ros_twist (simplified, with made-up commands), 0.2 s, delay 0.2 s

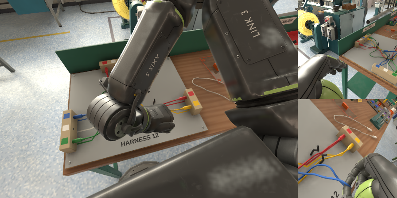R 232 -107 80, 0 1 -100, 11 -99 -1, 0, tips 17 41 108, 19 51 109, 6 44 69, -10 41 61, -22 40 55. L 395 457 257, -34 -51 -79, -77 64 -8, 96, tips 15 12 123, 21 -106 124, 4 -106 125, -13 -107 122, -28 -104 102. Base. Head -23 57. Camera 87 -24 486, 51 -21 -84, -39 -92 0

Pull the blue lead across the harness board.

right_twist: {linear: {x: -0.020, y: 0.019, z: -0.031}, angular: {x: 0.00, y: -0.01, z: -0.06}}
right_gripper: {position: 0.000}
right_thumb: {thumb_x: 0.000, thumb_y: 0.000, thumb_z: 0.000}
right_index: {index_x: 0.000, index_y: 0.000, index_z: 0.000}
right_middle: {middle_x: 0.000, middle_y: 0.000, middle_z: 0.000}
right_ring: {ring_x: 0.000, ring_y: 0.000, ring_z: 0.000}
right_little: {little_x: 0.000, little_y: 0.000, little_z: 0.000}
left_twist: {linear: {x: 0.000, y: 0.002, z: -0.001}, angular: {x: 0.00, y: 0.00, z: 0.00}}
left_gripper: {position: 0.096}
left_thumb: {thumb_x: 0.000, thumb_y: 0.000, thumb_z: 0.000}
left_index: {index_x: 0.000, index_y: 0.000, index_z: 0.000}
left_middle: {middle_x: 0.000, middle_y: 0.000, middle_z: 0.000}
left_ring: {ring_x: 0.000, ring_y: 0.000, ring_z: 0.000}
left_little: {little_x: 0.000, little_y: 0.000, little_z: 0.000}
cmd_vel: {linear: {x: 0.000, y: 0.000}, angular: {z: 0.00}}
head: {pan: 0.00, tilt: 0.00}
